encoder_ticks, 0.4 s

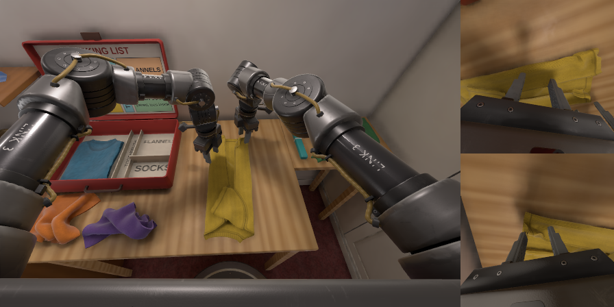R joints 88 -13 -127 26 -67 33 23, 662 -56 60, -1 5 -100, -91 -42 -1, 42. L joints 93 8 -111 82 -68 7 48, 552 71 71, -1 -5 -100, 90 -44 2, 47. Torso joints 686. Base. Head 0 52. Camera 125 0 625, 62 0 -79, 0 -100 0
3046,1897,598,2348,1284,2428,2306,42,3106,2139,790,2980,1280,2127,2600,47,686,0,0,2048,2049,2639

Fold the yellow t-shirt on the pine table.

3035,1887,577,2308,1286,2451,2475,34,3085,2069,767,2727,1274,2204,2582,41,686,0,0,2048,2049,2639
